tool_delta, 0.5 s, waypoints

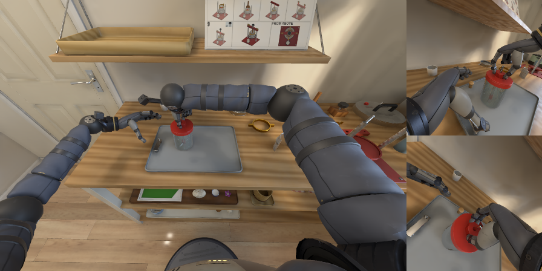R -101 401 461, -1 100 1, 3 -1 100, 28, tips 14 25 124, 25 66 125, 7 70 125, -10 43 56, -22 42 51. L -232 429 453, 79 59 -13, -33 24 -91, 96, tips 15 22 118, 21 -116 118, 4 -116 120, -12 -117 115, -28 -114 95. Camera 554, 0 73 69, 100 0 0

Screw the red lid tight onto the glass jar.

R499499500500500500485t505536485i496483494m499479491r500500500l501499500 L500501498499498502499t500500500i500500500m500500500r500500500l500500500
